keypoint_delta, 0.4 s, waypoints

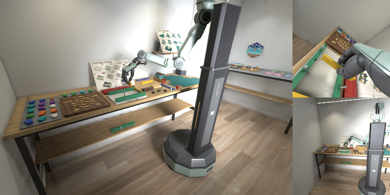R -158 351 1181, -10 99 0, -86 -9 -51, 5, tips 20 42 148, 31 67 150, 7 66 150, -14 52 67. Base. Camera 488, 1 39 92, 100 -1 0

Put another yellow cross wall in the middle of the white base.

R489551473494500496504501497t502517494i498491497m499490495r500500500 B500500500
